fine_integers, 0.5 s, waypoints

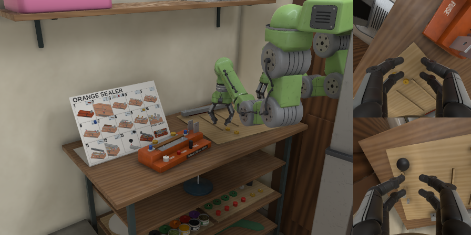R 422 -359 135, 0 0 -100, 43 90 0, 28, tips 18 -22 146, 18 22 146, -18 22 147, -18 -22 147. L 464 -16 107, 0 1 -100, 87 49 0, 35, tips 19 25 146, 18 -25 146, -18 -25 147, -18 26 147. Base. Camera -375 1157 716, 64 -67 -38, -72 -69 -1
42159,-35935,13458,-6868,-30626,-6,2804,1837,-2172,14629,1842,2231,14636,-1842,2196,14676,-1842,-2199,14656,46379,-1617,10728,-15901,-27005,-114,3461,1864,2532,14647,1842,-2529,14641,-1842,-2545,14651,-1842,2553,14676,0,0,0

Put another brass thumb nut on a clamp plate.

42165,-35962,13446,-6867,-30629,-23,2802,1838,-2198,14617,1842,2241,14615,-1842,2271,14705,-1842,-2195,14670,44616,-13440,4904,-20161,-24106,-18,3471,1864,2537,14644,1842,-2538,14635,-1842,-2554,14645,-1842,2563,14671,3,-4,0
